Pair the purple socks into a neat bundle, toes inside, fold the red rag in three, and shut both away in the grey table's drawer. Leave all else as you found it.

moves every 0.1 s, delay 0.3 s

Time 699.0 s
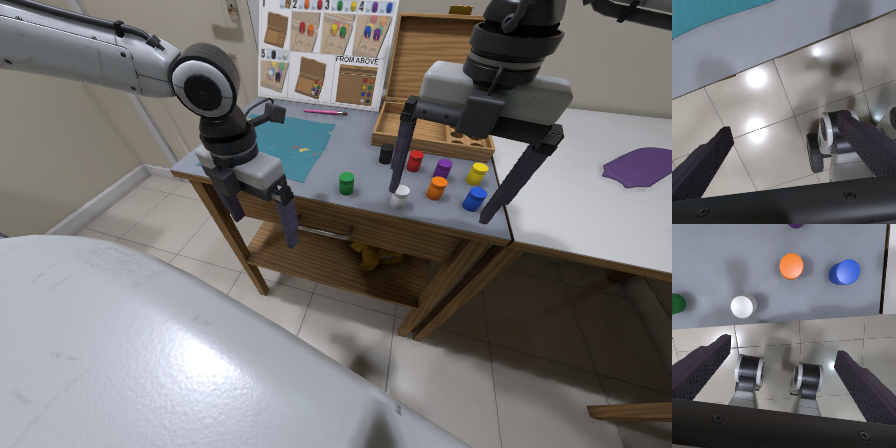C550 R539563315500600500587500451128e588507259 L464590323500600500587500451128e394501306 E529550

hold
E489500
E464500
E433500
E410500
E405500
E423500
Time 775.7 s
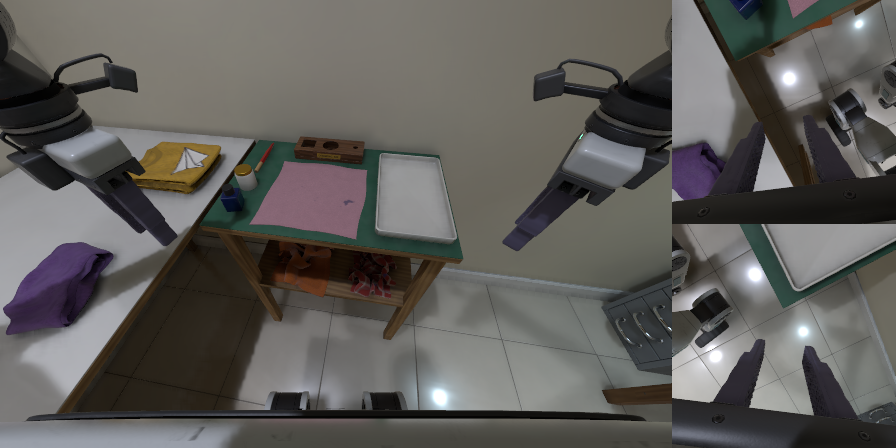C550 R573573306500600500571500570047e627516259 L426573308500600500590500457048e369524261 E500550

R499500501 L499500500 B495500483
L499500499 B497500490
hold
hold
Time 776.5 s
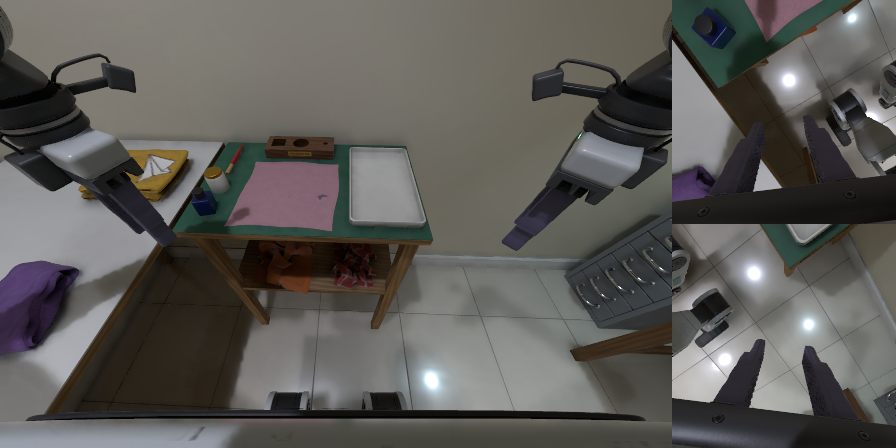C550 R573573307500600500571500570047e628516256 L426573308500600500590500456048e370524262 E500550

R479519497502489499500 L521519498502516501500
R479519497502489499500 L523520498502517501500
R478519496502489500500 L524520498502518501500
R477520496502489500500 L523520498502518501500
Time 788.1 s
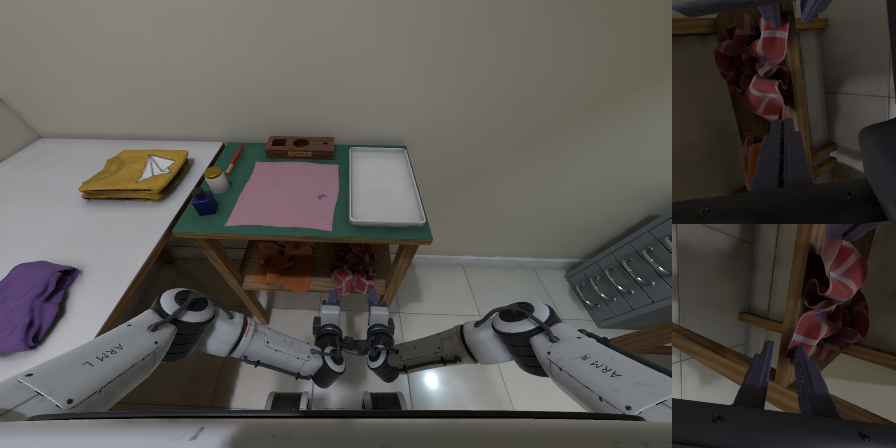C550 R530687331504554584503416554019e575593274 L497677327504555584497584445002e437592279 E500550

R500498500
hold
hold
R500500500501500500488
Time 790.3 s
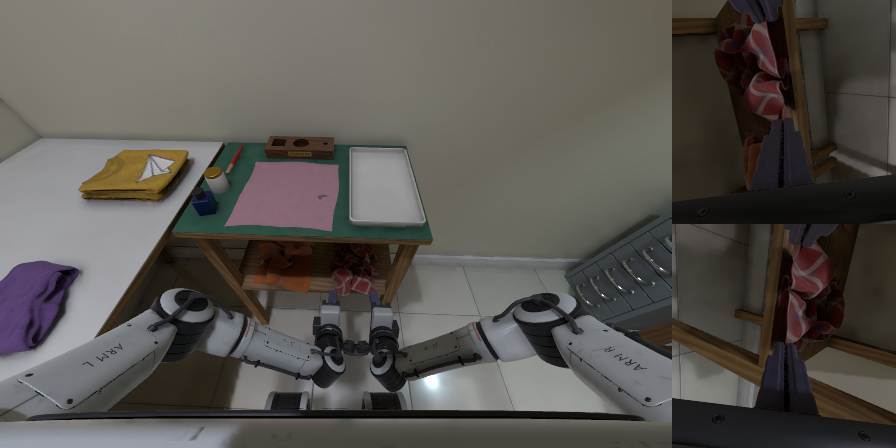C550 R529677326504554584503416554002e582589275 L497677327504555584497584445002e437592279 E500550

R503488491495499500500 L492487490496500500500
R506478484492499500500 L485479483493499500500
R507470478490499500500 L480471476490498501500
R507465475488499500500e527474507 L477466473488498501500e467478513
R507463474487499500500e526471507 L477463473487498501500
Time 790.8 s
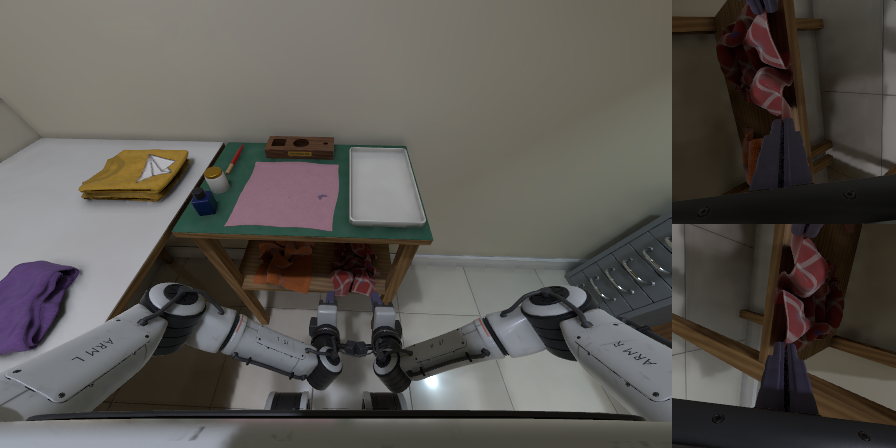C550 R530673322503559581502419559002e584587277 L494673324504558581498581442002e434590280 E500550

R506461477486498500500e524470506 L479460476486498501500
R504458482486499500500e521468507 L482458480485498500500
R502454487485500500500e516465509 L485455485485499500500
R500451491485500499500 L487452490485500501500
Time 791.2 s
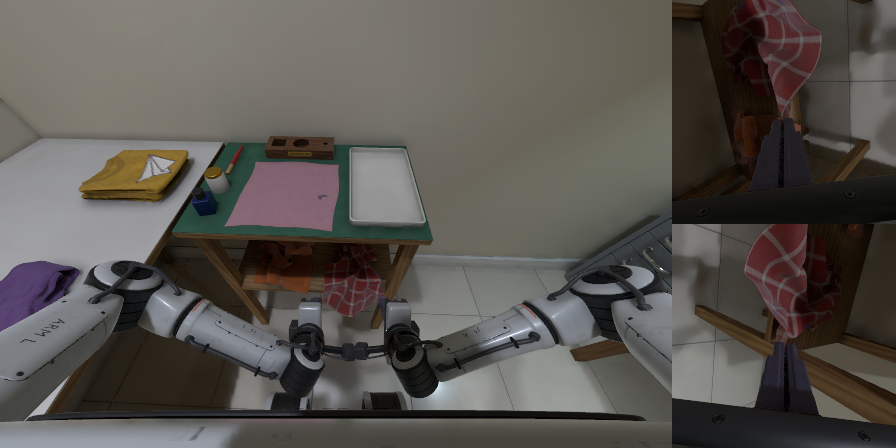C550 R533657311501573568501432573002e597576279 L485657312502573569498569427002e419581286 E500550

R498451492484500499500 L488451493484500501500
R498450493484501500500 L488450493484499501500
R498449493484501500500 L489449492484499501500
R498449492485500500500e502461507 L490449492485500500500
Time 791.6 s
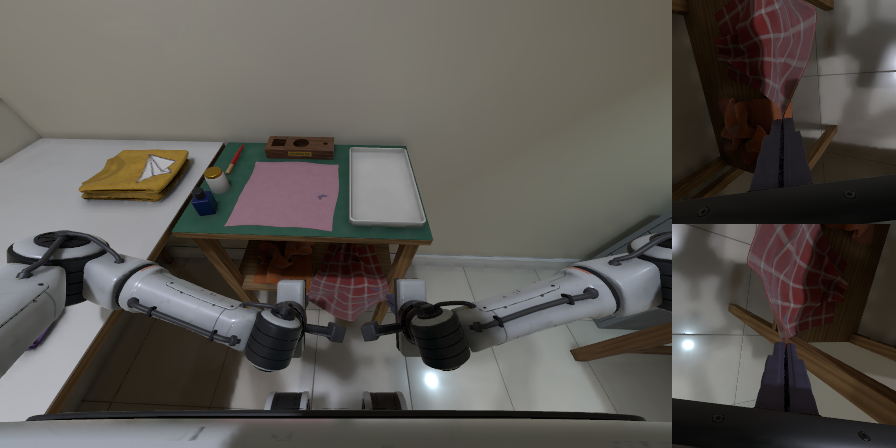C550 R533634305500588548501452588002e605557284 L478634306501588548499548412002e405564290 E500550

R497449492486500500500e500463506 L491448493487500500500
R498448494489500500500 L492448495489500500500
R499448496493500500500 L494447497492500500500
R499448497496500500500 L496447498e499468503
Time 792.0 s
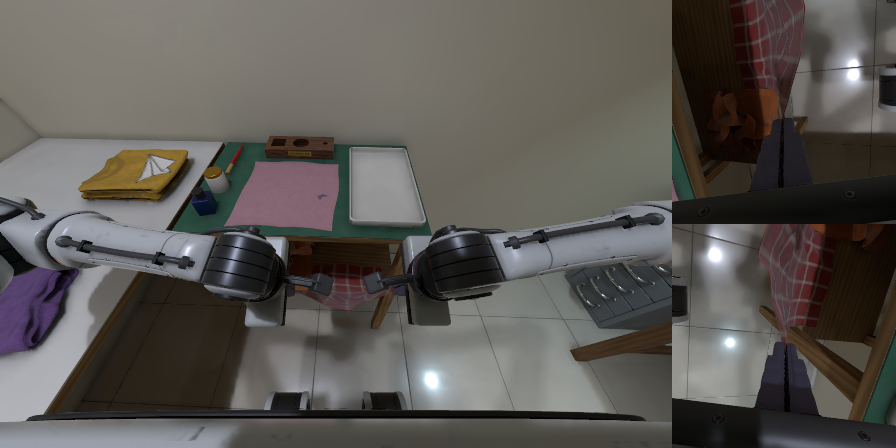C550 R533614302500595530501470595002e607544286 L473614303501596530499530404002e399552291 E500550

R499447499 L497447499498499501500
R499447499498500499500 L498447500
R499448499 L498447500e497445494
R499447499 L498447499499500500500e496441489
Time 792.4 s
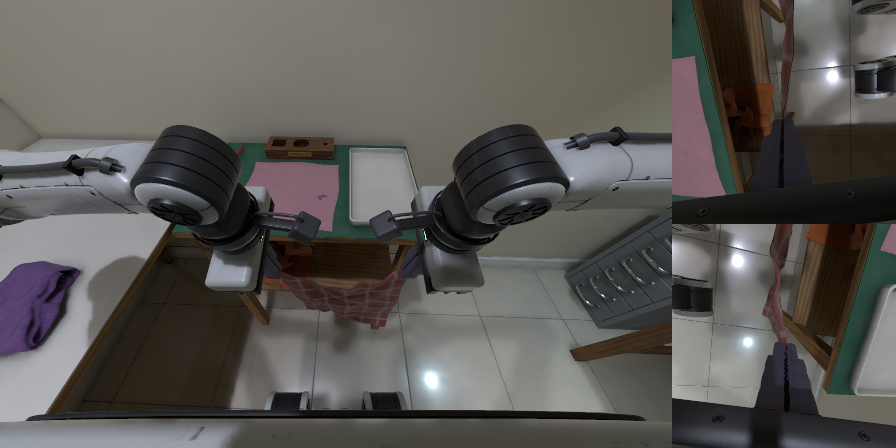C550 R532591301500598521501479598002e608531286 L471591301501598521499521402002e396539292 E500550

R499447499499501500500e495465494 L498446499e498453487
R499447500e496459489 L497447499499500500500e500458486
R499447499499500500500e496458485 L497447499499500500500e501459483
R499447499e495459483 L498446499e503460481
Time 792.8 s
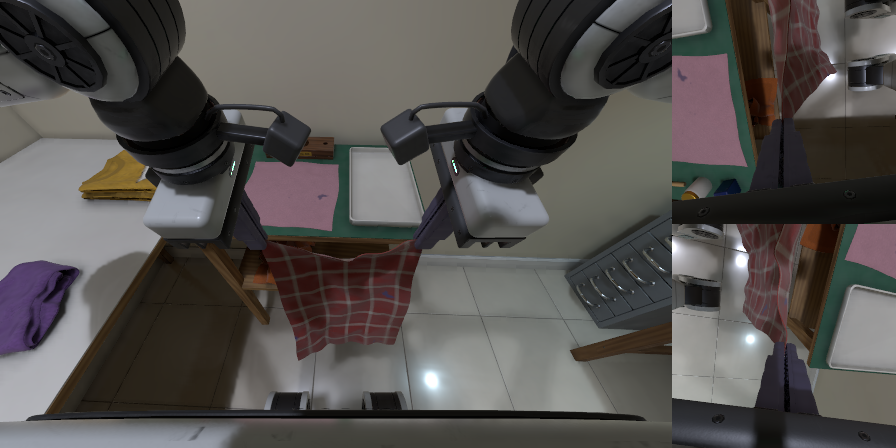C550 R532566300500598520501480598002e605519286 L470566301500598520499520402002e396518290 E500550

R499447500e493459479 L498447500e505461480
R499447500499500500500e491461479 L498448500499500500500e506461476
R500449499e490464477 L497449500e508462473
R500454499e489467476 L498453500e509468476
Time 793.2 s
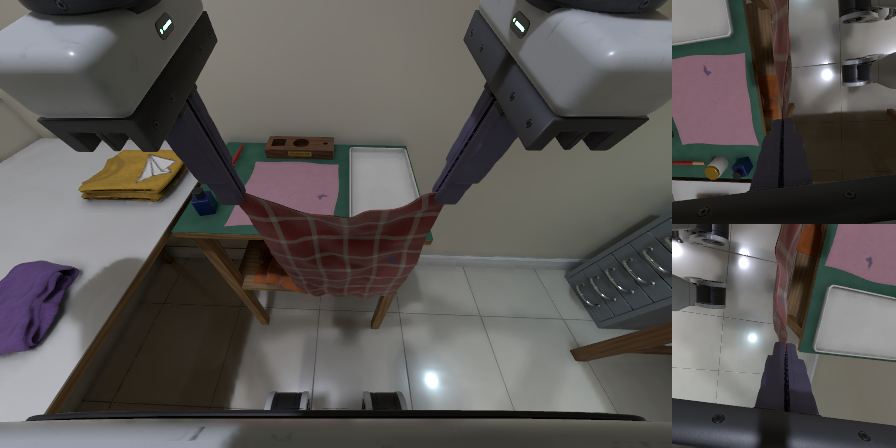C550 R531543300500598518501482598002e603500280 L469543301500598518499518402002e397500283 E500550

R499465500e490477483 L499465499e509477482
R499477500e492488493 L499478500e506484487
R500490501 L499489501e503491492
hold
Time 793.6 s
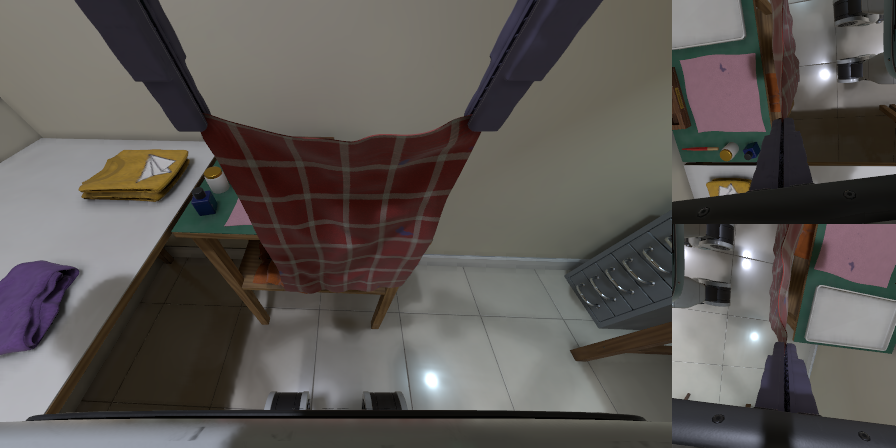C550 R531521300500598517501483598002e599484270 L468521300501598517499517402002e400484272 E500550

hold
R500500500
hold
R500500500
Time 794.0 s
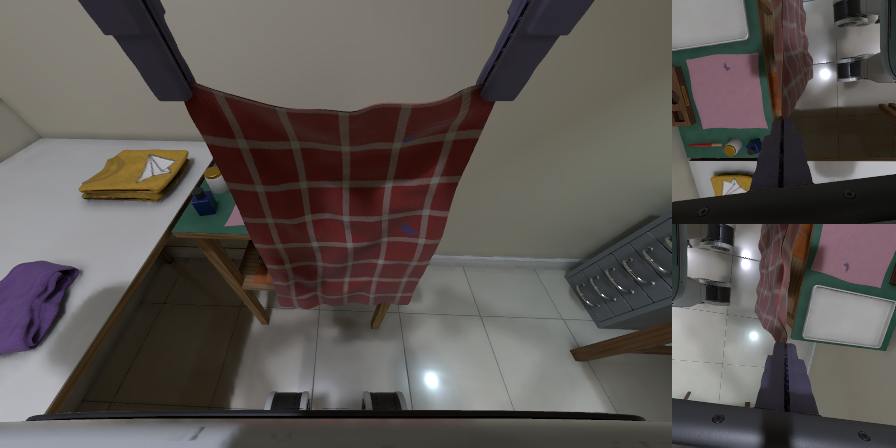C550 R531517300500598518501482598002e597481268 L468517300500598518499518402002e401480268 E500550

hold
hold
hold
hold
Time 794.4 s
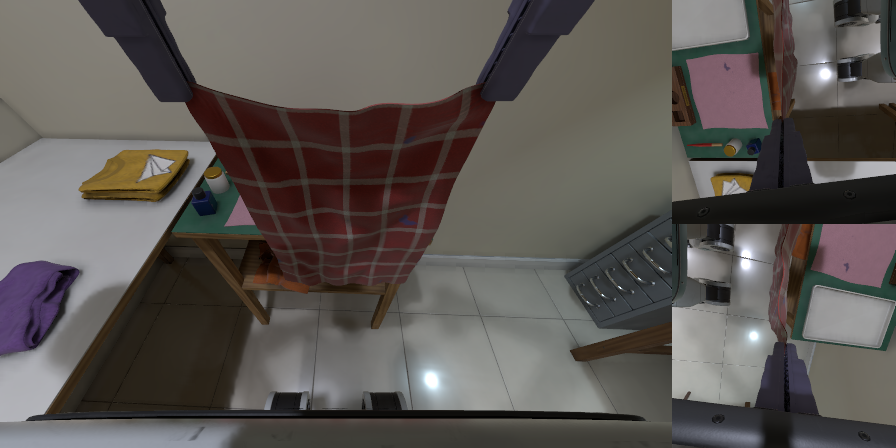C550 R531517300500598518501482598002e597481268 L468517300500598518499518402002e401480268 E500550

hold
hold
hold
hold
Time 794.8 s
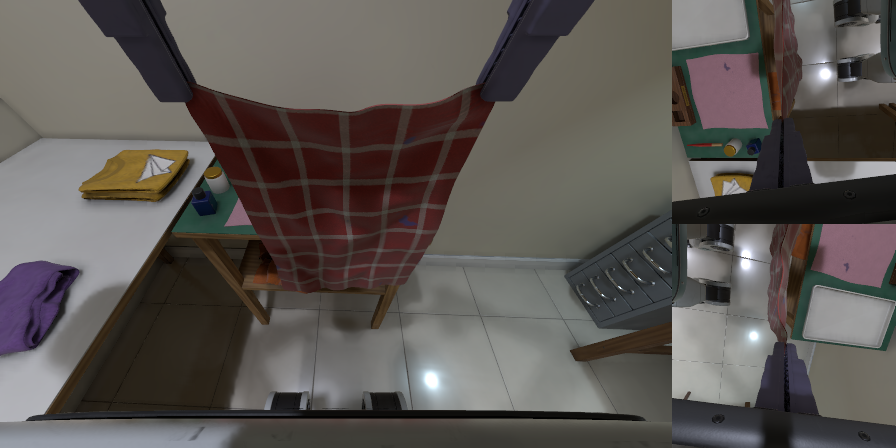C550 R531517300500598518501482598002e597481268 L468517300500598518499518402002e401480268 E500550

hold
hold
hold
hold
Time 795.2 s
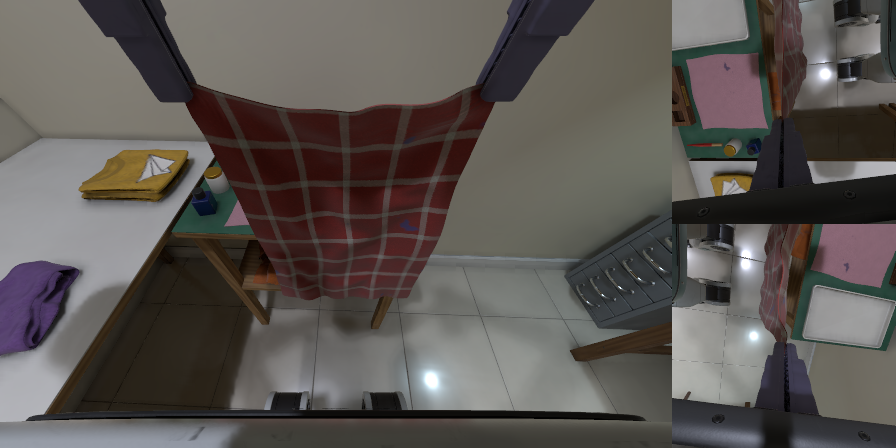C550 R531517300500598518501482598002e597481268 L468517300500598518499518402002e401480268 E500550

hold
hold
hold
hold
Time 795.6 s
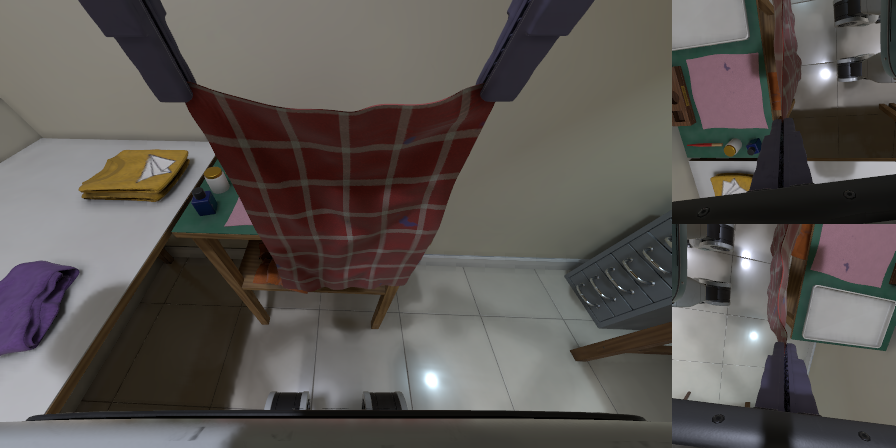C550 R531517300500598518501482598002e597481268 L468517300500598518499518402002e401480268 E500550

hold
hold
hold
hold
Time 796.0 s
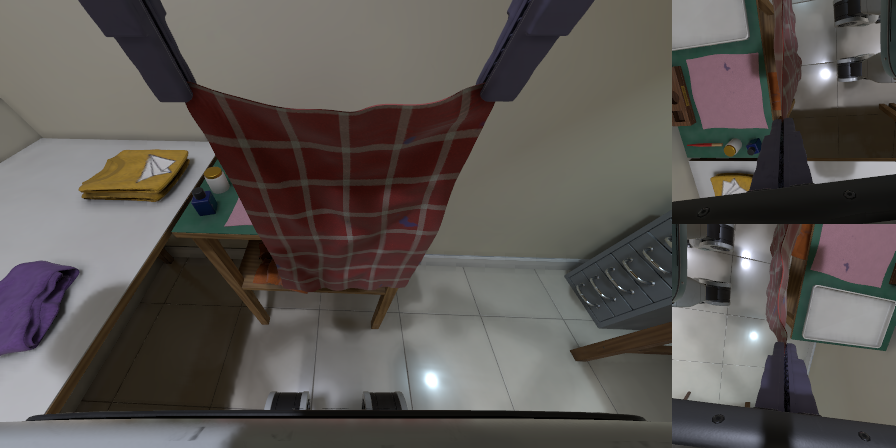C550 R531517300500598518501482598002e597481268 L468517300500598518499518402002e401480268 E500550

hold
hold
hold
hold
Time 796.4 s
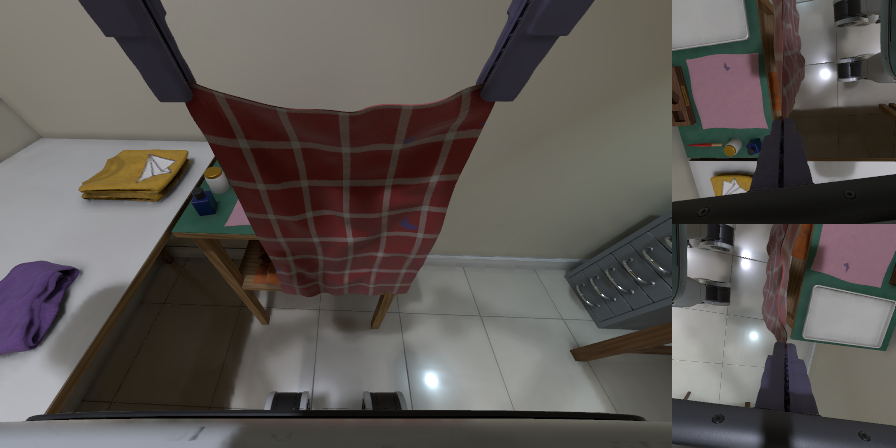C550 R531517300500598518501482598002e597481268 L468517300500598518499518402002e401480268 E500550

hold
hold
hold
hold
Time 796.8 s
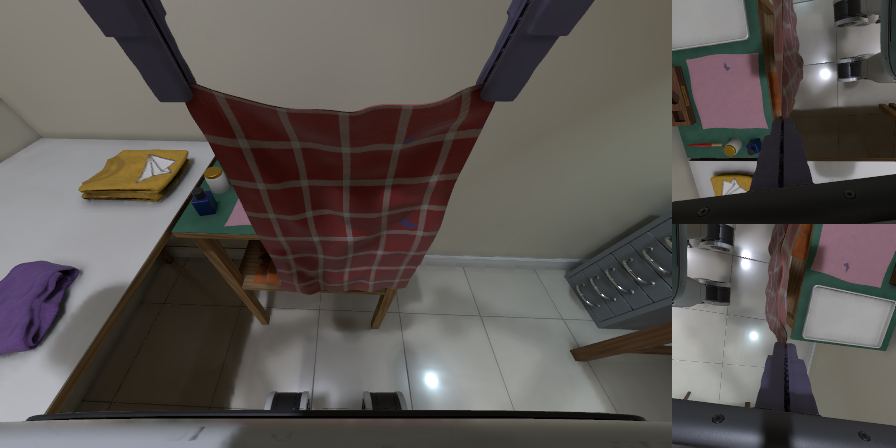C550 R531517300500598518501482598002e597481268 L468517300500598518499518402002e401480268 E500550

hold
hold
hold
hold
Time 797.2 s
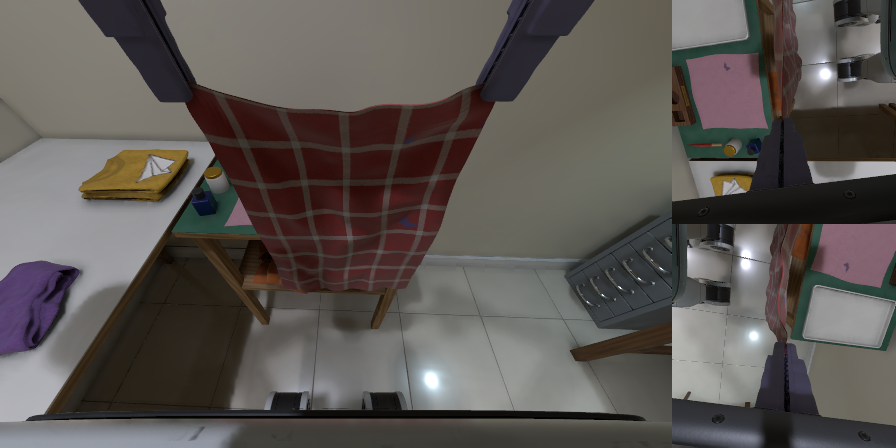C550 R531517300500598518501482598002e597481268 L468517300500598518499518402002e401480268 E500550

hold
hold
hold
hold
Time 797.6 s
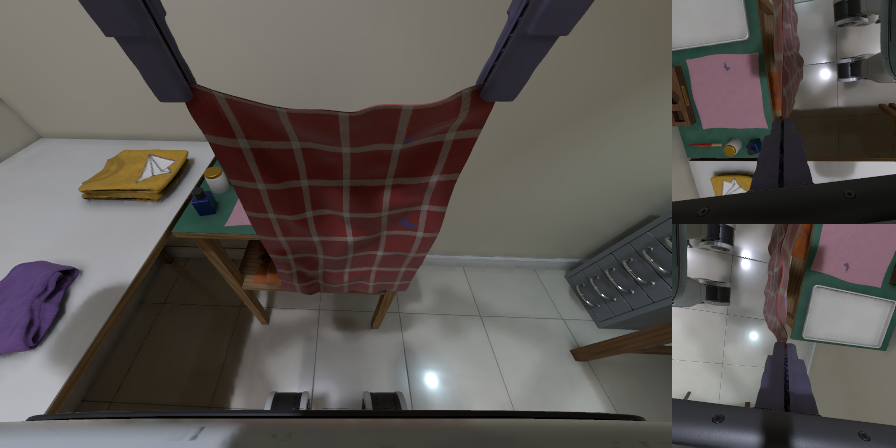C550 R531517300500598518501482598002e597481268 L468517300500598518499518402002e401480268 E500550

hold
B500500504
B499500509
L499500500 B499500515
B499500520
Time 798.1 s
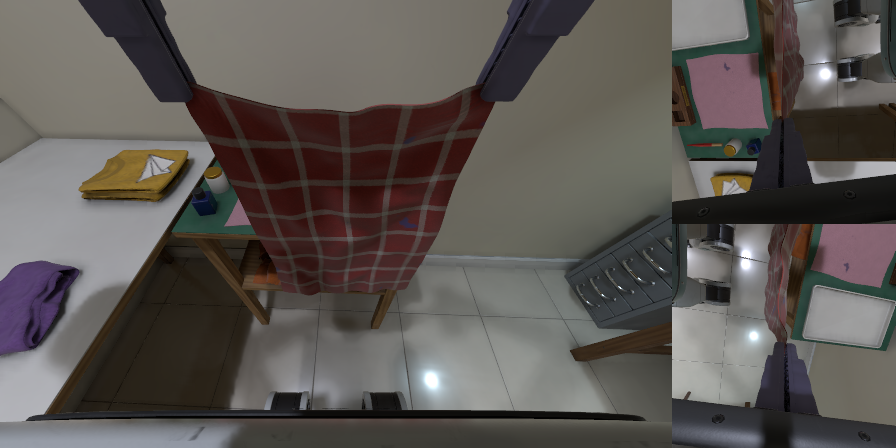C550 R531517300500598518501482598002e597481268 L468517300500598518499518402002e401480268 E500550

R499500500 B499500526
B498500531
B498500535
B498500540
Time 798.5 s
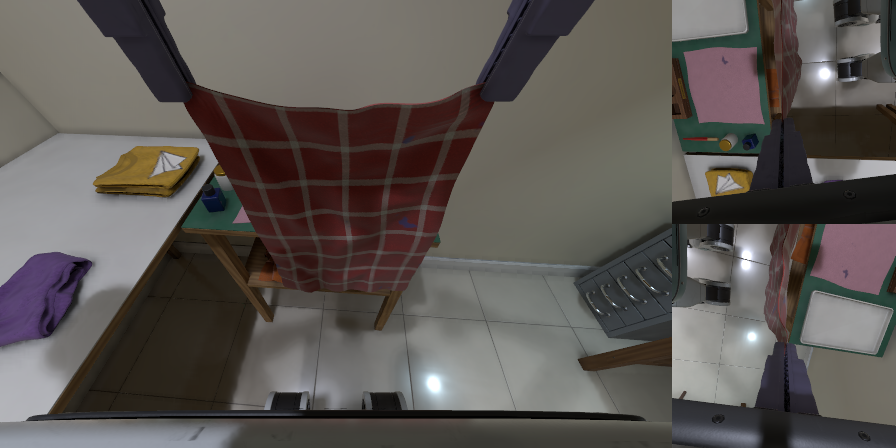C550 R531517300500598518501482598002e597481268 L468517300500598518499518402002e401480268 E500550

B498500545
L499500500 B498500549
R499500500 B497500553
B497500557
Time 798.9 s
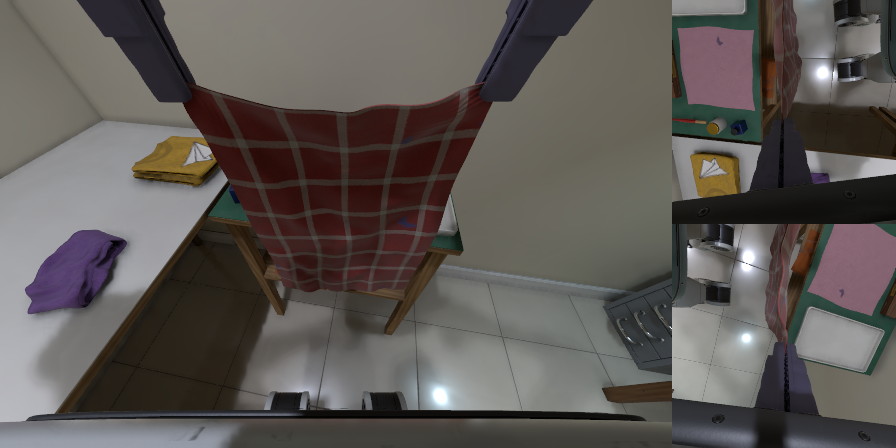C550 R531517300500598518501482598002e596481268 L468517300500598518499518402002e401480268 E500550

B497500561
R500500500500499500500 B497499565
L500500500499499500500 B496499569
L500500499 B496500571
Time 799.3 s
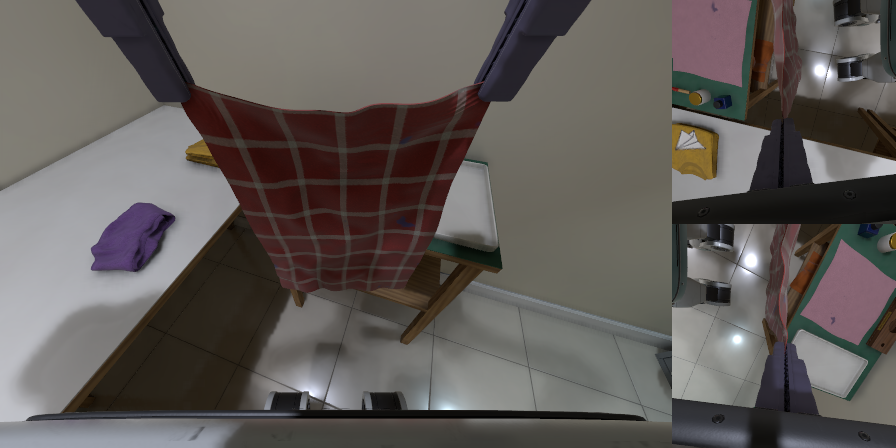C550 R530517300500598517501483598002e596481269 L467517300500598518499518402002e401480268 E500550

B496500574
B497500576
R500500500 B496500579
B496500580
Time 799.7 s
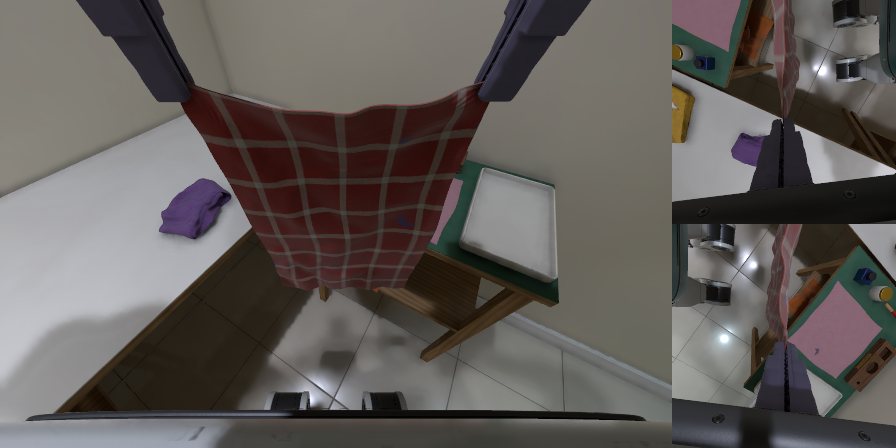C550 R530517300500598517500483598002e596481269 L467517300500599517500517401002e401480269 E500550

B496499582
B496499583
B496500584
B496500584
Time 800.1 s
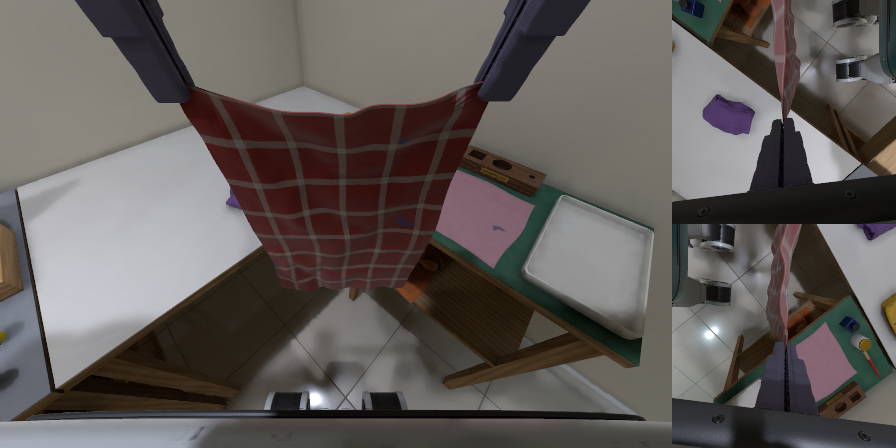C550 R530517300500598517500483598002e596481269 L467517300501599517500517401002e401480268 E500550

B496500585
B495500585
B495500584
B496499583
